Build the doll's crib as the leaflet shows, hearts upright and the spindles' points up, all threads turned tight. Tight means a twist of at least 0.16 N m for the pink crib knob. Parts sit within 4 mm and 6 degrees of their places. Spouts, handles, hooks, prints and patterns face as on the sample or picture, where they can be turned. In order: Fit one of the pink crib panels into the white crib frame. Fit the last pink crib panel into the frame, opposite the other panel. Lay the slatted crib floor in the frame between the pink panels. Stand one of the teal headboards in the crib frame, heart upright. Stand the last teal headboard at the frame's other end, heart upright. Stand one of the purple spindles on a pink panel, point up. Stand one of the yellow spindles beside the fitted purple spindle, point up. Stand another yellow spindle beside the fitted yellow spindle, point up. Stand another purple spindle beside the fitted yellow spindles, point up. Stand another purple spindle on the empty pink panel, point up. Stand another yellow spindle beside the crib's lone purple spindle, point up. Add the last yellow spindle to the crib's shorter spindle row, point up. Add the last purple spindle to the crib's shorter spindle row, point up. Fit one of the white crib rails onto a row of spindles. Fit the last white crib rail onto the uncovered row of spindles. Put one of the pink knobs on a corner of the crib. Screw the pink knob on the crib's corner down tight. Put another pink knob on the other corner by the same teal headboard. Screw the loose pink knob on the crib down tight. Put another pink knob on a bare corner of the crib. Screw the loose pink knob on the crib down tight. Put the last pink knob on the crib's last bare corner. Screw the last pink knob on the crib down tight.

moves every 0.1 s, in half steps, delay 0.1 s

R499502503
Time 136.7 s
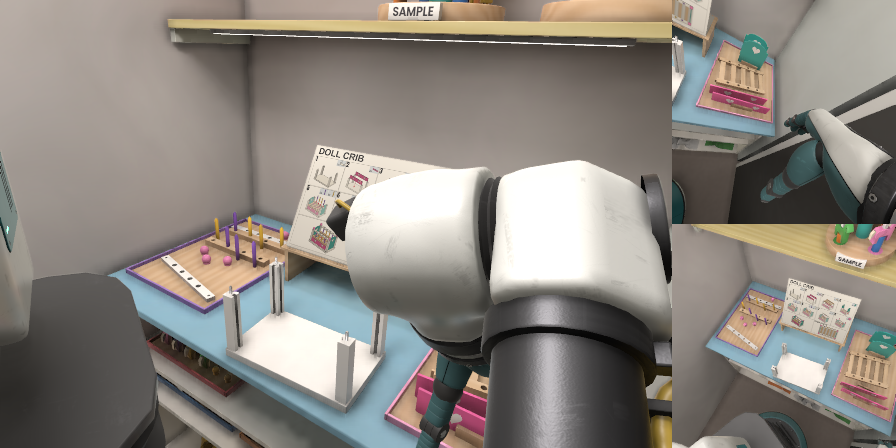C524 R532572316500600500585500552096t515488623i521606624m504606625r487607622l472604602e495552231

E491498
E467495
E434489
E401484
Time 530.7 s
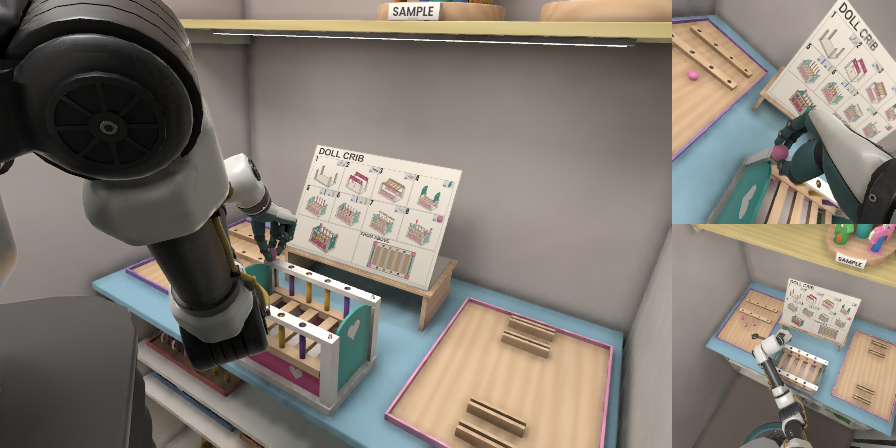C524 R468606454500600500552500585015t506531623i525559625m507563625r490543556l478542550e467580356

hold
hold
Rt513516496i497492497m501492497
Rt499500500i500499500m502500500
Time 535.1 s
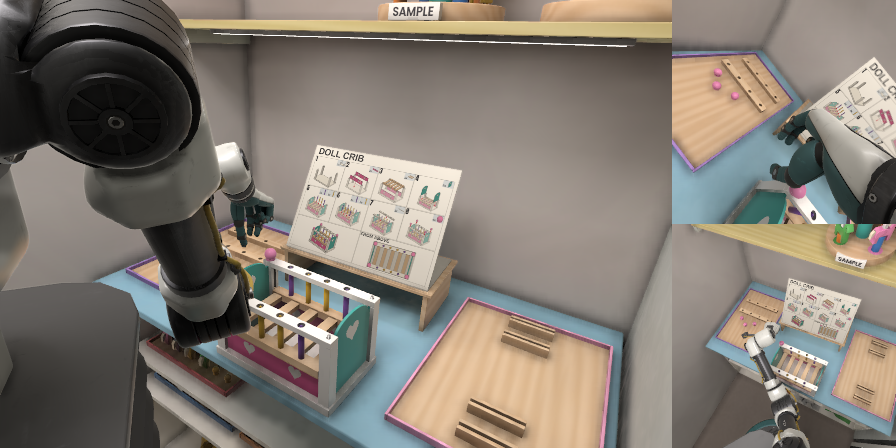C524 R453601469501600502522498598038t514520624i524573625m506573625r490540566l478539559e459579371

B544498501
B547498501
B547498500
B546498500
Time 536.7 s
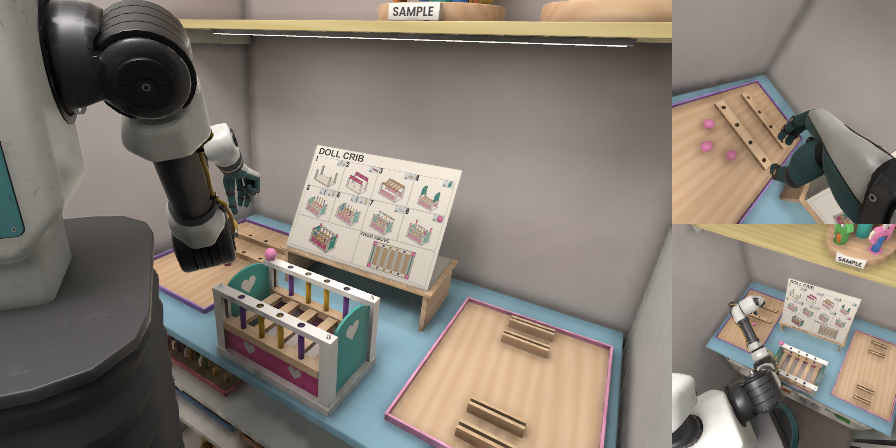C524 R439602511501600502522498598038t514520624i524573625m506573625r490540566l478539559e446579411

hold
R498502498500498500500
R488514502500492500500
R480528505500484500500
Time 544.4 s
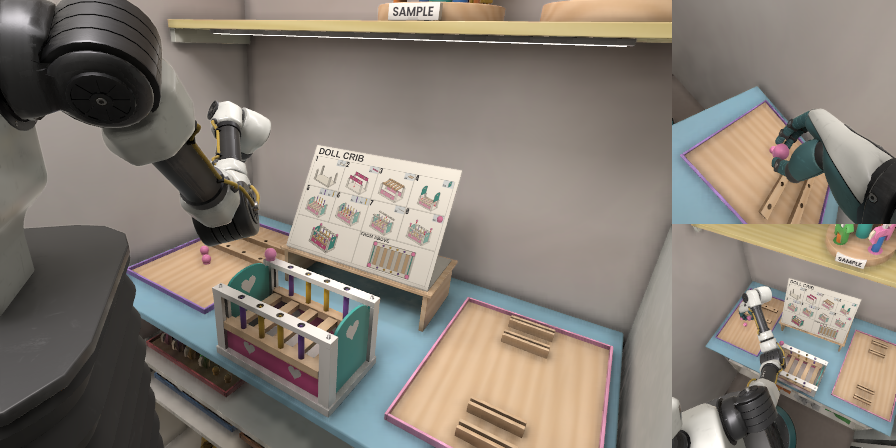C524 R430595489500600499406500533019t516530624i524563625m506564625r490544556l478542551e454568408

B473547438
B472549434
B472550432
B472550433
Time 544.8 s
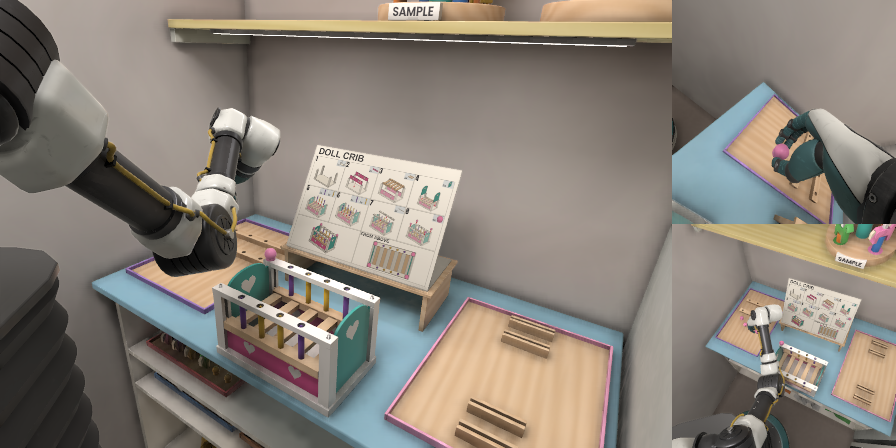C524 R439595465500600500413500550019t516530624i524563625m506564625r490544556l478542551e448568381

B473549435
B475545440
B477540446
B480534454
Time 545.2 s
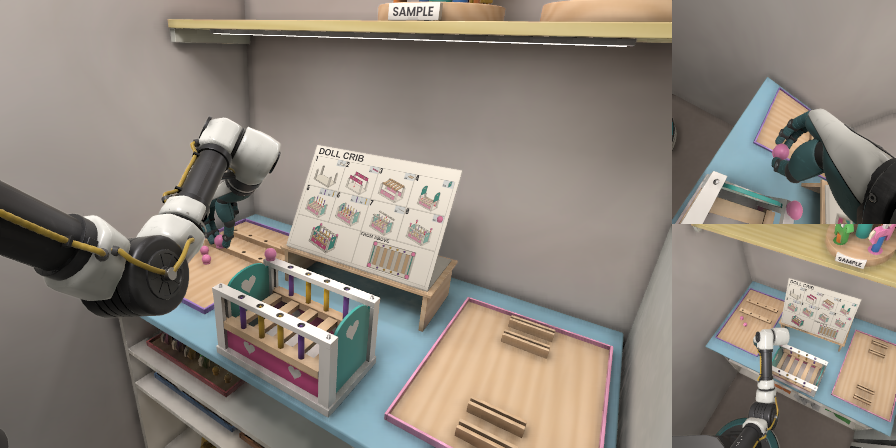C524 R444595441500600500424500565019t516530624i524563625m506564625r490544556l478542551e438568357

B483528461
B487520472
B492513482
hold
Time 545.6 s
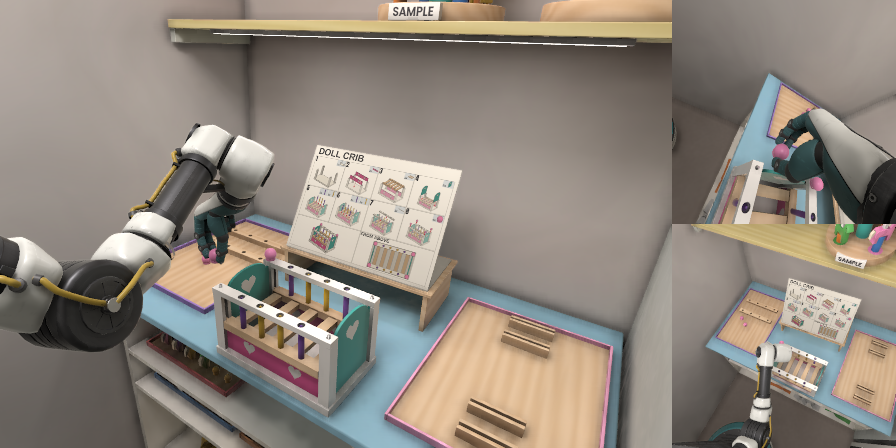C524 R445595428500600500430500571019t516530624i524563625m506564625r490544556l478542551e431568345

hold
hold
hold
hold
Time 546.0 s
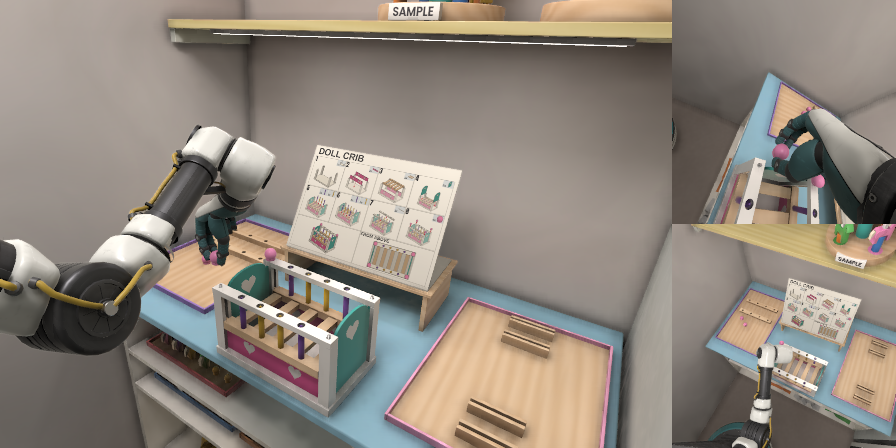C524 R446595429500600499430500571019t516530624i524563625m506564625r490544556l478542551e431568345

hold
hold
hold
R500502494500492500500
R505504488500482500500
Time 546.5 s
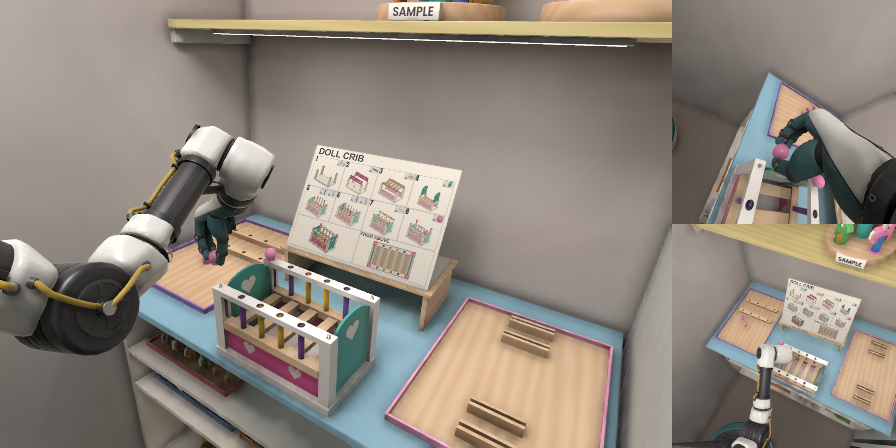C524 R445595428500600499430500571019t516530624i524563625m506564625r490544556l478542551e431568345

R509508484500476500500
R511516482500474500500
R508522485500478500500
R503524489500484500500
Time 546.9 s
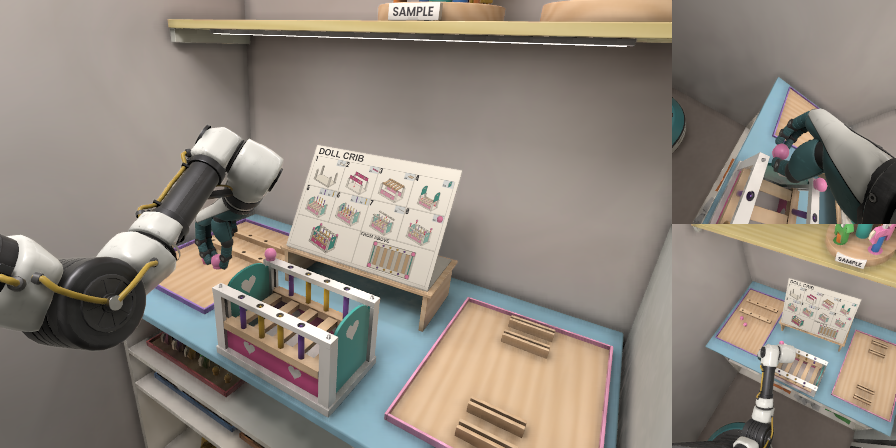C524 R447597425500600499419500559019t516530624i524563625m506564625r490544556l478542551e433566346

R500524494500490500500
R499524496500494500500
R499518499
hold
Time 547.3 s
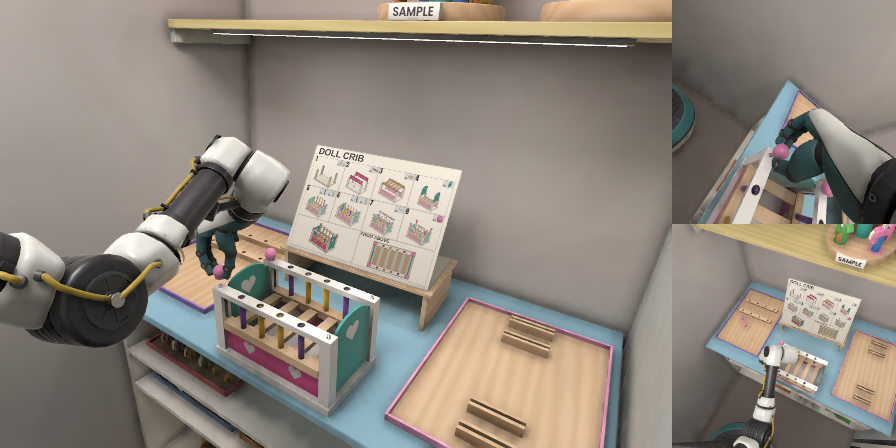C524 R448602424500600499416500554019t516530624i524563625m506564625r490544556l478542551e433566346

hold
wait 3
Rt500510497
hold
hold
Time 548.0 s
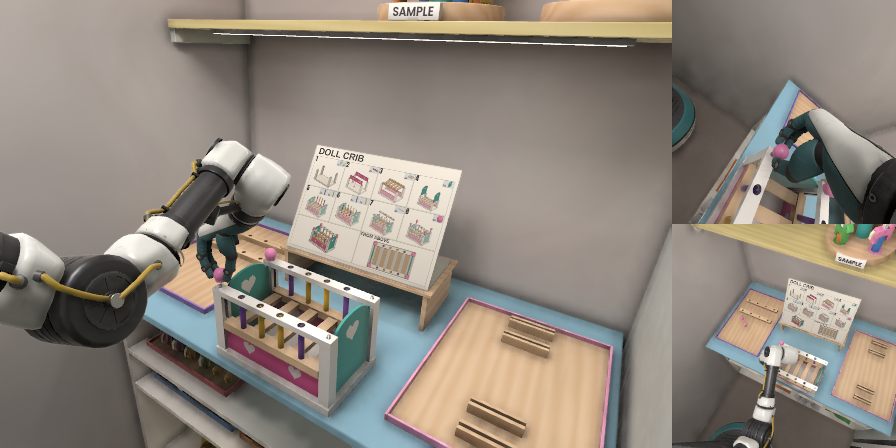C524 R448602424500600499416500554019t516530624i524563625m506564625r490544556l478542551e433566346

R497506497
R496512496
R497514497
R497512497
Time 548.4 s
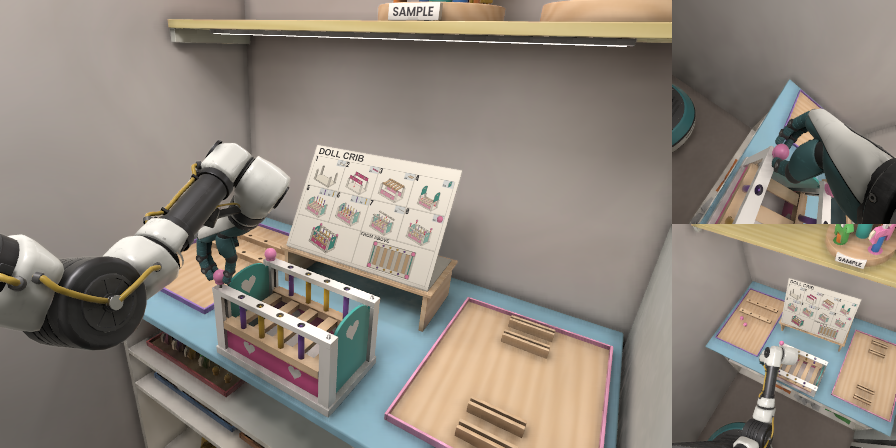C524 R448604424500600500416500554019t516530624i524563625m506564625r490544556l478542551e433567345

R497510500
R497510500
hold
R499504499t500511497i499495498
